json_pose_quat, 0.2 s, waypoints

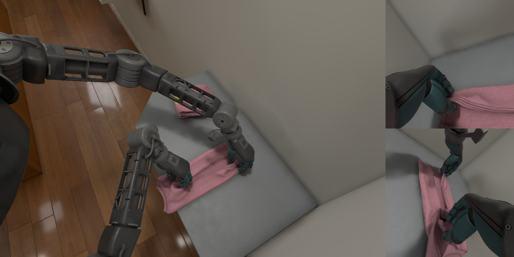R 448 78 44, -6 -20 -98, 96 -27 0, 25, tips 15 27 124, 21 66 125, 4 67 126, -12 67 122. L 670 120 32, -9 -11 -99, -78 63 0, 25, tips 15 -27 125, 21 -67 126, 4 -66 125, -13 -67 122. Base. Camera 464 -200 816, 6 53 -85, 100 -7 2
{"right": {"position": [0.448, 0.078, 0.044], "rotation": [0.064, 0.794, 0.599, -0.085], "gripper": 0.025, "thumb": [0.015, 0.027, 0.124], "index": [0.021, 0.066, 0.125], "middle": [0.004, 0.067, 0.126], "ring": [-0.012, 0.067, 0.122]}, "left": {"position": [0.670, 0.120, 0.032], "rotation": [0.064, 0.431, -0.900, 0.031], "gripper": 0.025, "thumb": [0.015, -0.027, 0.125], "index": [0.021, -0.067, 0.126], "middle": [0.004, -0.066, 0.125], "ring": [-0.013, -0.067, 0.122]}, "base": [0.000, 0.000, 0.000]}

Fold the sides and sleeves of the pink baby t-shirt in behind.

{"right": {"position": [0.446, 0.082, 0.044], "rotation": [0.047, 0.796, 0.601, -0.065], "ring": [-0.012, 0.066, 0.122]}, "left": {"position": [0.669, 0.122, 0.032], "rotation": [-0.008, 0.420, -0.908, 0.000], "gripper": 0.024, "ring": [-0.013, -0.067, 0.123]}}
